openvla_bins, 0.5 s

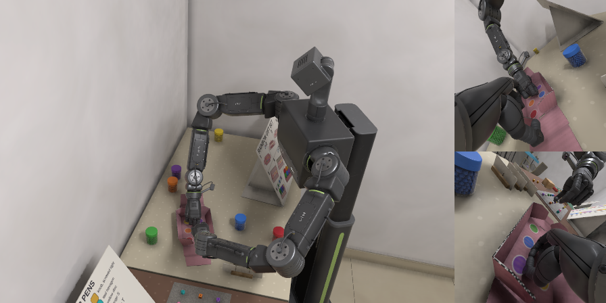R -126 303 1843, -6 81 58, 7 59 -81, 0, tips 15 34 87, 16 45 88, 6 37 56, -8 35 50, -18 34 45. L -90 329 1684, -11 58 81, 13 81 -57, 29, tips 13 -11 91, 13 -67 91, 6 -37 62, -8 -34 55, -18 -33 50. Base. Camera 1335, 6 -81 -59

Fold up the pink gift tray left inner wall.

128 128 128 128 128 128 0 128 128 128 128 128 128 128 128 129 128 128 128 128 128 128 127 174 132 108 129 125 91 128 128 128 128 128 128 128 128 128 128 128 128 128 128 128 128 128 128
